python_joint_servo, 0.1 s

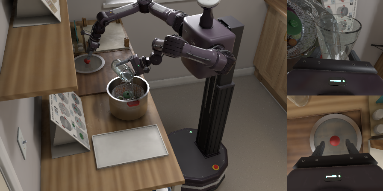R joints 108 67 -122 72 -53 4 -73, 603 -537 86, 42 -7 -91, -17 -98 0, 70. L joints 117 -4 -112 113 -75 -52 100, 511 -99 219, 91 -24 -34, 29 -22 93, 77. Torso joints 731. Base. Camera 944 1296 1263, -29 -71 -64, -93 37 1
right.servo_j([1.882, 1.173, -2.126, 1.254, -0.921, 0.073, -1.267])
right.gripper.move(0.070)
left.servo_j([2.049, -0.065, -1.960, 1.972, -1.305, -0.913, 1.737])
left.gripper.move(0.077)
torso.move(0.731)
base.move(0.000, 0.000, 0.000)

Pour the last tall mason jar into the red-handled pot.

right.servo_j([1.882, 1.175, -2.126, 1.256, -0.920, 0.073, -1.267])
left.servo_j([2.030, -0.057, -1.947, 1.970, -1.326, -0.928, 1.801])
left.gripper.move(0.067)
